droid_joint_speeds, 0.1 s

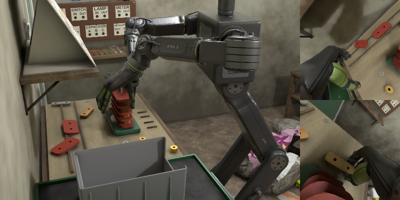R joints 89 7 -111 93 80 -106 167, 428 -66 32, 0 -1 -100, 18 -98 1, 27, tips 15 26 124, 21 67 126, 4 68 125, -13 61 121, -28 71 109. L joints 123 68 -121 120 70 -62 58, 472 291 185, -1 0 -100, -100 0 1, 78, tips 15 0 124, 21 -93 126, 4 -93 125, -13 -94 122, -27 -93 108. Torso joints 464. Base. Camera 493 1281 630, -12 -91 -40, -99 13 -1

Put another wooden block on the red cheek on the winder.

[0.14, 0.09, 0.06, 0.15, 0.05, 0.00, -0.07, 0.88, 0.000, 0.000, 0.000, 0.000, 0.000, 0.000, 0.000, 0.000, 0.000, 0.000, 0.000, 0.000, 0.000, 0.000, 0.000, -0.04, 0.00, -0.02, 0.01, -0.05, 0.03, 0.03, 0.18, 0.000, 0.000, 0.000, 0.000, 0.000, 0.000, 0.000, 0.000, 0.000, 0.000, 0.000, 0.000, 0.000, 0.000, 0.000, 0.019, 0.000, 0.000, 0.00]
